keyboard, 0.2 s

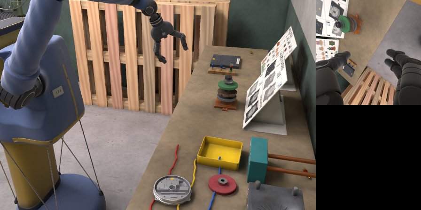R 75 547 1584, 45 88 17, -88 46 -9, 100, tips 0 -62 176, 15 60 178, -15 60 178. Base. Camera 820, 0 47 88, 100 1 0

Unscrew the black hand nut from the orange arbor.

> w1 B 48 42 -2.2
